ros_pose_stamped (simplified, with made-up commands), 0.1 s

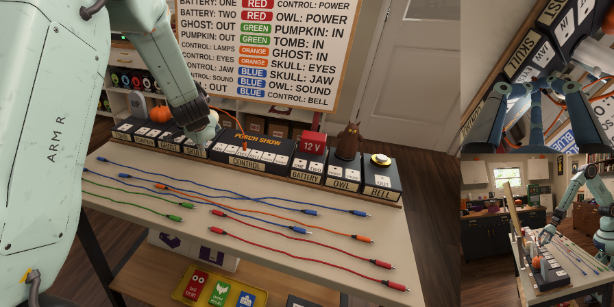R 585 99 75, 66 20 -72, 70 16 69, 0, tips 0 -4 140, 10 3 143, -10 3 143. Base. Camera -41 -224 491, 77 30 -56, 36 -93 0
pose: {position: {x: 0.5850, y: 0.0994, z: 0.0754}, orientation: {x: 0.570, y: 0.732, z: 0.306, w: 0.215}}
gripper: {position: 0.0005}
thumb: {thumb_x: 0.0000, thumb_y: -0.0039, thumb_z: 0.1398}
index: {index_x: 0.0102, index_y: 0.0027, index_z: 0.1432}
middle: {middle_x: -0.0099, middle_y: 0.0031, middle_z: 0.1432}
base: {forward: 0.0000, left: 0.0000, turn_left: 0.000}

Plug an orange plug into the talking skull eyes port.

pose: {position: {x: 0.5842, y: 0.1001, z: 0.0723}, orientation: {x: 0.571, y: 0.733, z: 0.302, w: 0.213}}
gripper: {position: 0.0000}
thumb: {thumb_x: 0.0000, thumb_y: 0.0001, thumb_z: 0.1368}
index: {index_x: -0.0028, index_y: -0.0023, index_z: 0.1352}
middle: {middle_x: 0.0021, middle_y: -0.0019, middle_z: 0.1362}
base: {forward: 0.0000, left: -0.0001, turn_left: 0.000}
